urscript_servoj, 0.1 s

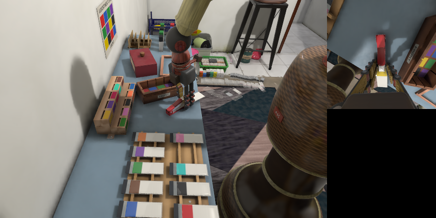R joints 11 32 39 88 -17 30 -35, 516 -131 20, -15 -12 -98, 64 -77 -1, 32. Torso joints 258. Camera 611 536 553, -1 -76 -65, -100 1 0
servoj([0.1845, 0.5557, 0.6794, 1.5315, -0.2960, 0.5201, -0.6127])
rq_move(193)
set_torso([0.258])

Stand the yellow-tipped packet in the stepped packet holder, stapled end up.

servoj([0.1841, 0.5569, 0.6795, 1.5308, -0.2975, 0.5206, -0.6110])
rq_move(178)
